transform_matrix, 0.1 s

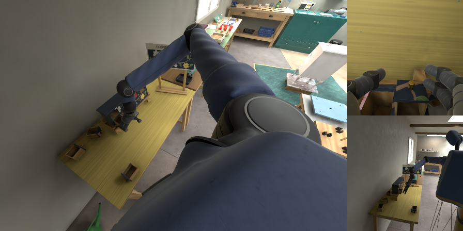R 672 -155 144, 34 11 -94, -29 96 1, 77, tips 0 -51 176, 15 49 178, -15 49 178. Base. Camera 111 -58 863, 43 -42 -80, -70 -71 0
matrix: -0.896 -0.290 0.337 0.672 -0.269 0.957 0.108 -0.155 -0.354 0.006 -0.935 0.144; gripper: 0.077; thumb: 0.000 -0.051 0.176; index: 0.015 0.049 0.178; middle: -0.015 0.049 0.178
base: 0.000 0.000 0.000

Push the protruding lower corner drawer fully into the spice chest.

matrix: -0.897 -0.289 0.333 0.673 -0.269 0.957 0.107 -0.182 -0.350 0.006 -0.937 0.138; gripper: 0.078
base: 0.000 0.000 0.001
